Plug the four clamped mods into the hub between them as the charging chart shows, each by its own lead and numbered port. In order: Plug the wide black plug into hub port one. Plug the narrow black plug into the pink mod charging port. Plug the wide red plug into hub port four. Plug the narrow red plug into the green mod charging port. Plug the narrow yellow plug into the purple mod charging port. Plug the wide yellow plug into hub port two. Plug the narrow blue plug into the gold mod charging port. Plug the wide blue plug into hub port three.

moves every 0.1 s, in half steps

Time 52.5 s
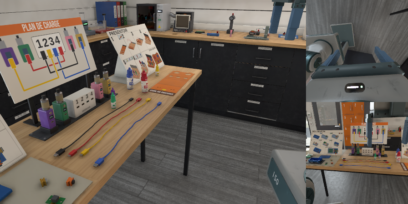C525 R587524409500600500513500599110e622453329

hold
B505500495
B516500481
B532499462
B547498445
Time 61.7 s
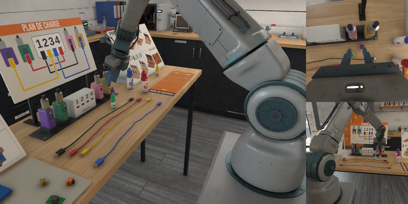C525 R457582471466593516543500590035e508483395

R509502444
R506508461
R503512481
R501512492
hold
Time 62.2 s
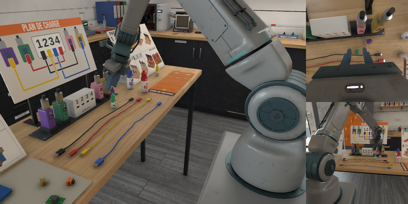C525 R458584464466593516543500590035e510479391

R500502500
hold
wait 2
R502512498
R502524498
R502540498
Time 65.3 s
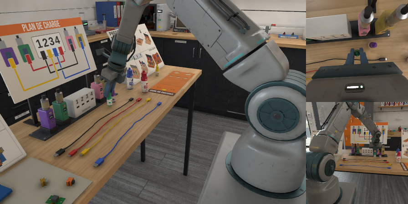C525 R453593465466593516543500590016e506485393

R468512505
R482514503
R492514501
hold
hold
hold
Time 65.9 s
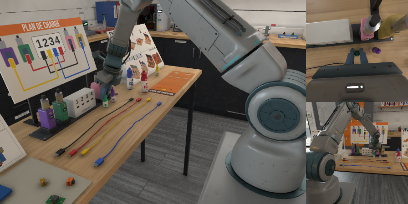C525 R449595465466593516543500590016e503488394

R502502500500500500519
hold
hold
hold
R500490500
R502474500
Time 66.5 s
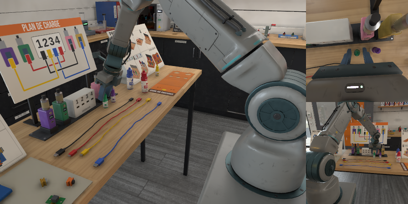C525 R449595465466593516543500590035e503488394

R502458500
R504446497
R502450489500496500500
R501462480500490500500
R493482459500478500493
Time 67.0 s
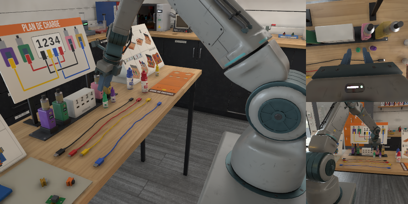C525 R450584463465593515540500592035e506482390

R484498438500464500500
R477506419500452498500
R475510407500446498500e508486487
R472510401498444500500e504488485
R474510401498444500500
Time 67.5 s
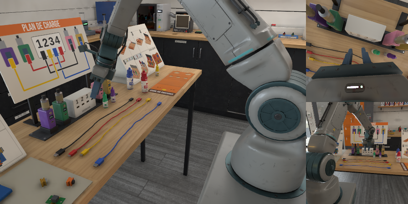C525 R445585443463593501500500600028e509477387

R474510403498444500500
R476510402500444500500
R476508402500442500500
R476508402500442500500
R476510402498444500500
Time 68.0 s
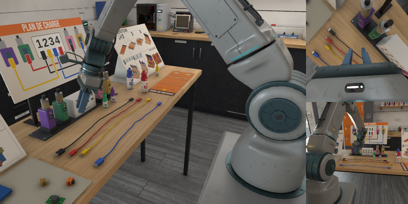C525 R438587418467593482452499588028e509476384

R476510402498444498500
R477510404500444498500
R477510408500446500500e476510479
R481510418500452500500
R485514431498460500500
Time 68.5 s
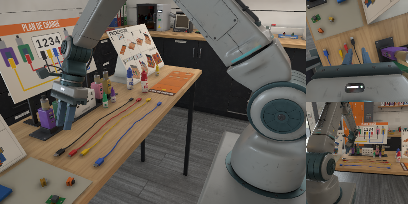C525 R433590394479593469417500556028e504478380

R491518453498474500500
R497522478500486500500
R499518492
hold
hold
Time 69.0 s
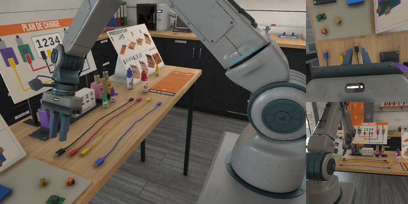C525 R431594387484593467410500544028e501481380

hold
hold
hold
R502510500
R504522497500498500500
R504538497
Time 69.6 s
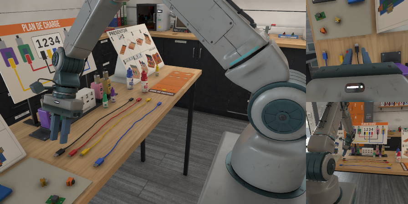C525 R432597387484593467410500544028e500482380

R502546498
R502542498
R500530500
R502520500
R500516500
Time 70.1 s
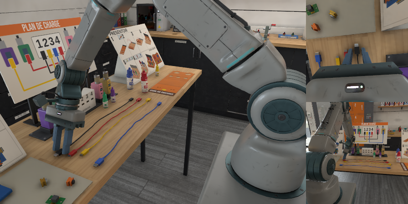C525 R432605387484593467410500544028e497486383

hold
hold
hold
R500506498500498500489
R500504498
hold
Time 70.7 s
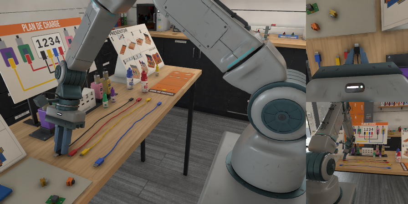C525 R432605387484593467410499543017e497487383

R500504500498500500483
hold
hold
hold
R500492500
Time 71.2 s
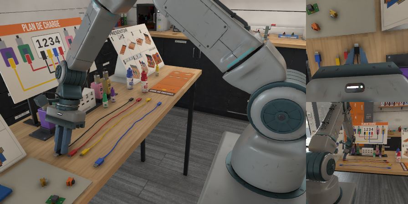C525 R432605387483592466410500543015e497487384

R498478500500504498500
R497464505500514500500
R495456509502528500500e516468475
R494452513500542500500e521464468
R490448516500552500500
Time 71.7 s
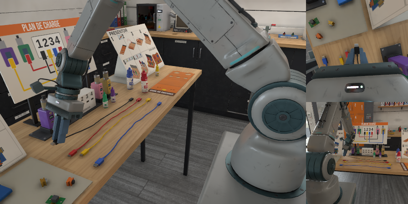C525 R431596389477593470422500562015e501481379

R493448519500558500500
R493448521500560500500
R496456527500560500500
R499464535502560500500
R507474545502560500500
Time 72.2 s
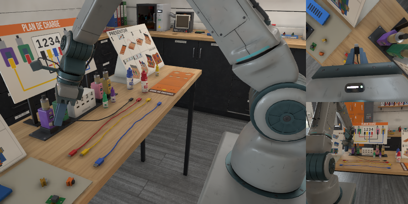C525 R430584396465593487464500593015e507472371

R515484554500558500500
R523498565500558500500
R528506575500558500500
R533514580500556500500
R534520586502554500500
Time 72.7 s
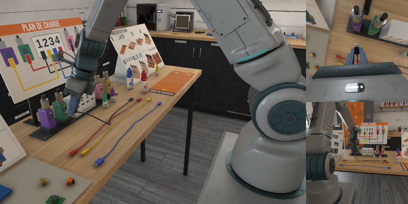C525 R437585414463593505514501599015e508471369

R537530593502548500500e478520516
R537536593500540500500e476526526
R527536583500528500500e477530534
R513534567502520500500e479530534
R498526541502512500500e481526523
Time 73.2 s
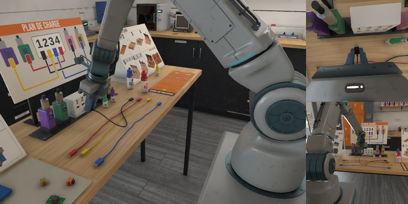C525 R443594434466593516542500591015e503477375

R489518522e484520513
R491508507
hold
hold
hold
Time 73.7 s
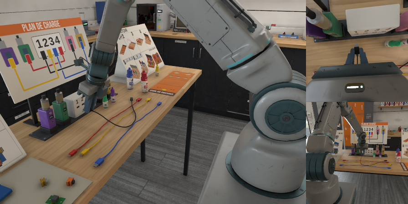C525 R441595436466593516542500591015e501480377

hold
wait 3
R491500506
R481500511498500500500
R474502516
R472500517
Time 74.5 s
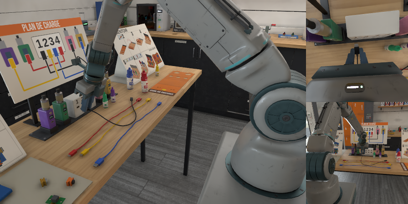C525 R437595438466593515542501591015e499482377

R476500514
R479498509
R483500509
R481500509
R477500510
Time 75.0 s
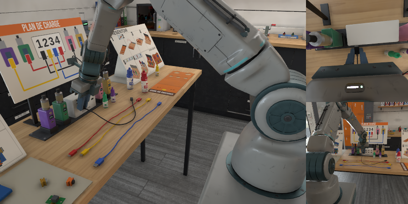C525 R434595440467593514542501591015e496486378

R475500510
R479500509
hold
R492500503
R498500500
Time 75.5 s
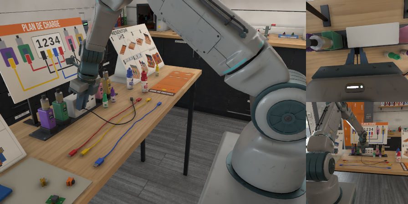C525 R433595441467593515542501591015e495487378

R502500500
R502500500
hold
R502500498
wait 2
R502500498500498500511
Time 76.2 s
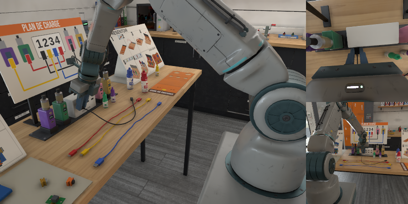C525 R433595441466593516542500591015e496486378

hold
R502498500
hold
R502492500
R504482499
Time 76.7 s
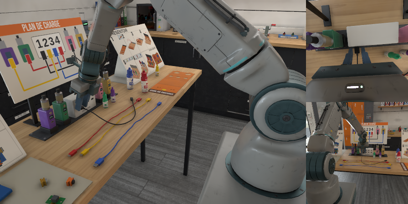C525 R433595440466593515542500591026e496485378

R511470502500504500500
R520466511500510500500
R533468527500520500495
R548472549500530500500
R561478565500540500500e501498496
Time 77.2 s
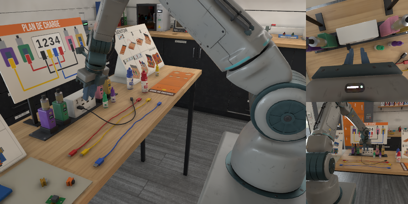C525 R441587447469593521556501583021e499481376

R568484574500546500500
R570490574500548500500
R573494576500548498500
R573500578500548498500
R571506576502548500500
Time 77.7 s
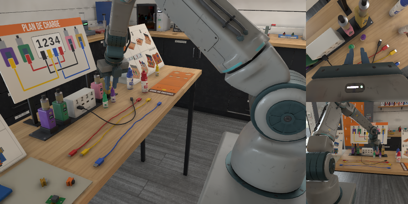C525 R459585467480593531585501552021e498484378

R570514574502548500500
R570518570502546500500e475540524
R558524560500540500500
R546528545500530500500
R531526531500520500500
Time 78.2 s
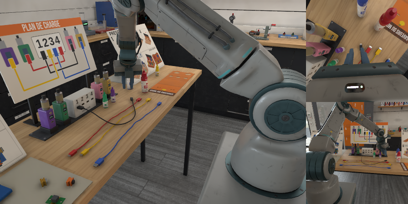C525 R474591482492593536598500521021e493493385

R517524516
R505518503
R500510500502500500500
hold
hold
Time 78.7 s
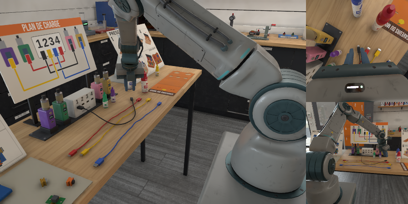C525 R475594483493593537598500518021e492495387

hold
hold
R504512497500502500500
R505526495500504500500
R505544495
R504550497500502500500
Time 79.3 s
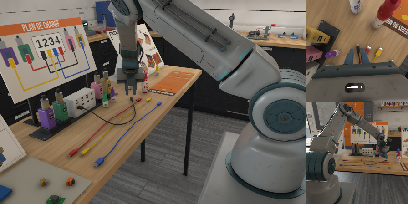C525 R476600482494593537599500516021e491497388

R502544500
R500528500
R500512498
hold
R500500500
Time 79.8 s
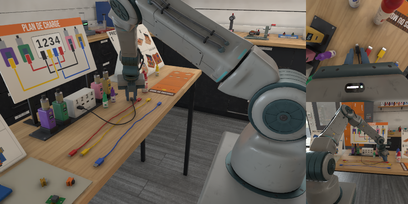C525 R476605482494593537599500516021e491500390

R500500500500500500492
hold
R500502500
hold
hold
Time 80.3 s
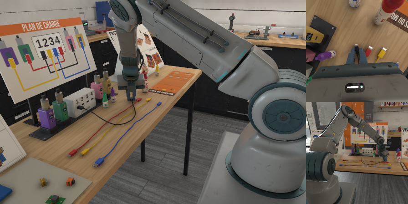C525 R476606482494593537599500516013e491500390

hold
R500500500500500500494
R500500500500500500494
R500500500500500500494
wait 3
R500488500
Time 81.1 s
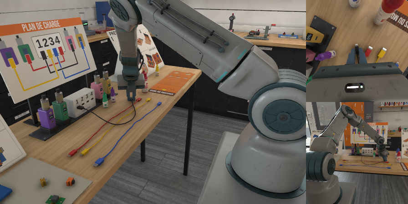C525 R476606482494593537599500516011e491500390

R500474498498498500500
R502464489498488500500
R503462481500476500500
R502460471500462500500e542442495
R496460464500452500500
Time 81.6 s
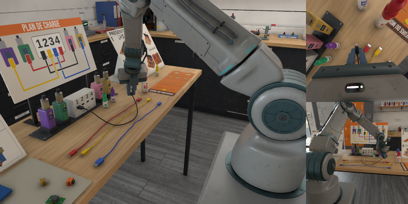C525 R476596478487593535594500535011e496491388

R486466464498444500500
R475474470498442500500
R463484473498442500500
R452492477500444500500
R443500485500446500500
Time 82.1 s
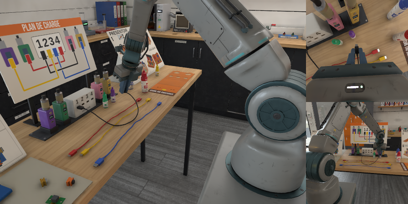C525 R468591471472593524565500576011e508481392

R438508490498450500500
R439516498498460500500
R448518502500472502500
R462516506500484502500
R475512506
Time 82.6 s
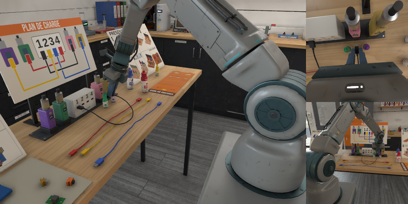C525 R455595471466593515542501591011e507487399

R488506504500498500500
hold
hold
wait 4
R491500506
R481500511
